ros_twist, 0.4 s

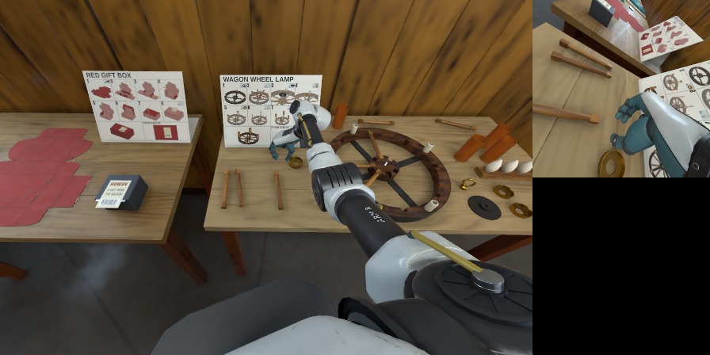R 617 -294 871, -1 -1 -100, 59 81 -1, 28, tips 15 25 125, 24 68 125, 7 68 126, -10 40 66, -22 39 59. Base. Camera 69 -30 1503, 58 -21 -78, -34 -94 0

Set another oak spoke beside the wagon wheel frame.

twist: {linear: {x: -0.010, y: 0.230, z: 0.001}, angular: {x: 0.01, y: 0.00, z: 0.33}}
gripper: {position: 0.028}
thumb: {thumb_x: 0.000, thumb_y: 0.000, thumb_z: 0.000}
index: {index_x: 0.000, index_y: 0.000, index_z: 0.000}
middle: {middle_x: 0.000, middle_y: 0.000, middle_z: 0.000}
ring: {ring_x: 0.000, ring_y: 0.000, ring_z: 0.000}
little: {little_x: 0.000, little_y: 0.000, little_z: 0.000}
cmd_vel: {linear: {x: 0.000, y: 0.000}, angular: {z: 0.000}}
